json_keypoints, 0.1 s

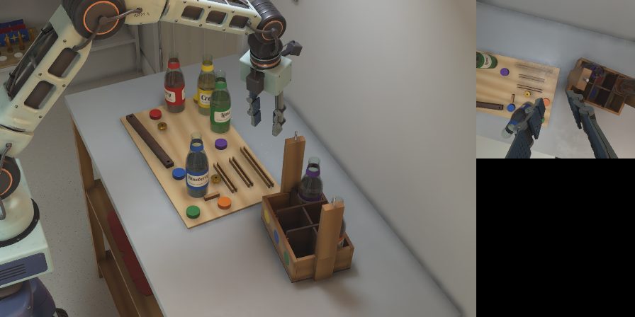R 630 41 273, 10 6 -99, 51 -86 0, 45. Base. Camera 35 -1055 1309, 32 66 -68, 91 -41 3
{"arm": {"points": [617.7, 32.9, 392.3, 613.4, 68.3, 273.2, 646.2, 12.7, 273.0]}, "base": [0.0, 0.0, 0.000]}

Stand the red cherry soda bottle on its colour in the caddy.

{"arm": {"points": [609.6, 83.2, 390.3, 605.1, 119.1, 271.4, 637.9, 63.5, 270.9]}, "base": [-0.1, 0.0, 0.000]}
